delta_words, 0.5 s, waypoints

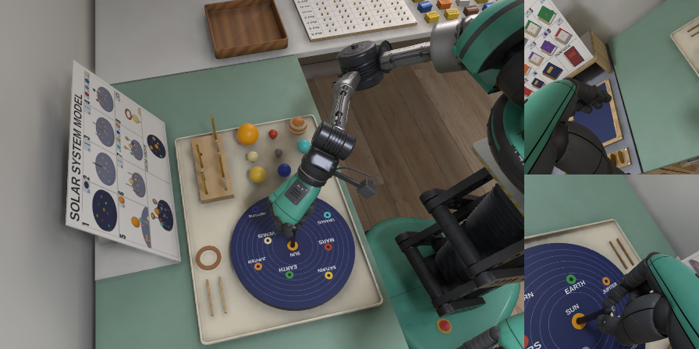R 52 802 383, 0 100 0, -74 0 -68, 1, tips 15 35 125, 16 58 126, 6 43 69, -10 41 61, -21 40 55. L 294 591 111, 0 100 0, 94 0 35, 96, tips 15 12 123, 21 -106 124, 4 -106 125, -12 -107 122, -28 -104 102. Base. Camera 911, -1 84 54, 100 2 0

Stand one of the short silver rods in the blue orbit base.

R right 0 open 9t500494500i499506499m500500502r500500502l500500503 L right 0
